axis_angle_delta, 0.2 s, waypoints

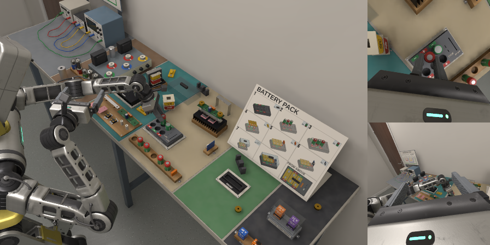R 351 -72 465, 54 84 -7, 84 -53 5, 110. L 663 105 79, 39 -22 -89, -49 -87 0, 24. Base. Camera 318 -967 1186, 27 64 -71, 92 -39 1

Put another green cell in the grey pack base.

right position: 0.0 0.0 0.0
left position: 0.0 0.0 -0.8; gripper: 0.0
